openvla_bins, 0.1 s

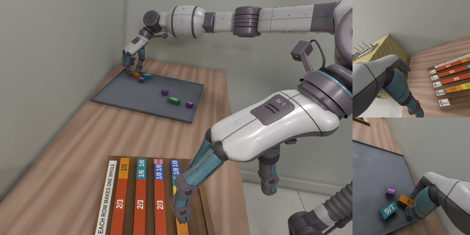R -209 -227 1320, -12 85 52, -77 25 -59, 9, tips 22 37 153, 24 78 155, 8 54 91. L 74 108 387, -13 85 52, 94 -6 33, 119, tips 22 14 152, 30 -130 154, 6 -130 154. Base. Camera 543, 13 -85 -51

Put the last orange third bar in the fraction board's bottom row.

128 127 127 128 128 128 0 128 126 129 127 130 129 128 128 127 128 128 128 128 128 128 255 128 128 128 128 128 128 128 128 128 128 128 128
